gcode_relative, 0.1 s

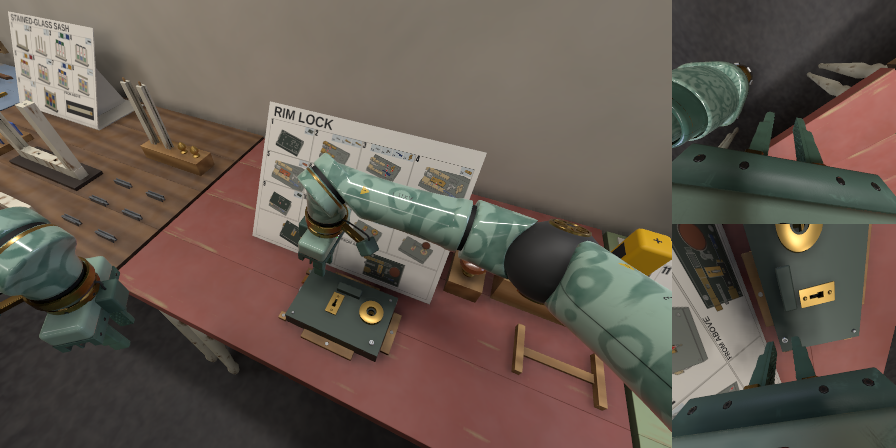R 513 24 60, 3 7 -100, -90 43 0, 22. L 363 333 95, 1 0 -100, 97 24 1, 28. Base. Head 0 48. Camera 163 0 566, 67 0 -74, 0 -100 0

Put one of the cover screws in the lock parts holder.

T1 G91 G1 X-0.3 Y0.0 Z-2.8 A0.0 B0.0 C0.0 S21.8
